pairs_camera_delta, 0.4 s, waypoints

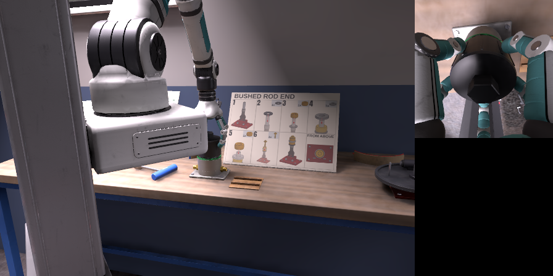R 6 13 1202, 4 97 25, 20 24 -95, 87, tips 0 -51 146, 48 -16 146, 30 41 146, -30 42 146, -49 -17 147. Camera 1268, -4 -97 -26

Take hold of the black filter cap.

position x=+0 y=+0 z=-1 rotation rx=-1.8 ry=-45.5 rz=-11.9 grip=+6 thumb thumb_x=+0 thumb_y=-4 thumb_z=+0 index index_x=+4 index_y=-1 index_z=+0 middle middle_x=+1 middle_y=+2 middle_z=+0 ring ring_x=-2 ring_y=+2 ring_z=+0 little little_x=-2 little_y=+0 little_z=+0
